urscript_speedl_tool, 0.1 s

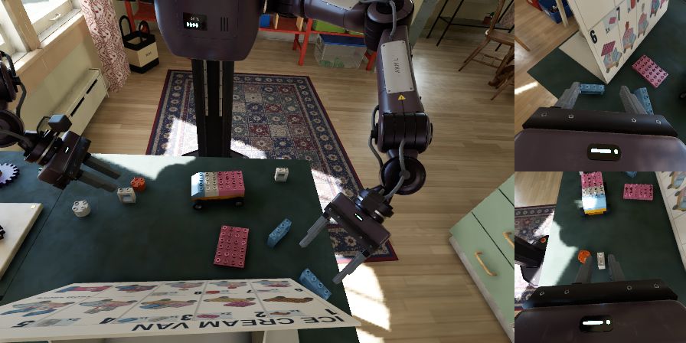R -279 478 403, 70 71 9, 13 0 -99, 29. L 173 468 235, -55 72 -42, -61 -1 79, 76. Base. Camera 553, 7 72 69, 99 -10 0

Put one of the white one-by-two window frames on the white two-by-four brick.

speedl(in_tool([0.000, 0.000, 0.000, 0.00, 0.00, 0.00]), a=5) # right
rq_move(189) # right
speedl(in_tool([-0.018, -0.048, 0.019, 0.03, 0.09, -0.05]), a=5) # left
rq_move(78) # left
set_base([0.000, 0.000, 0.00])
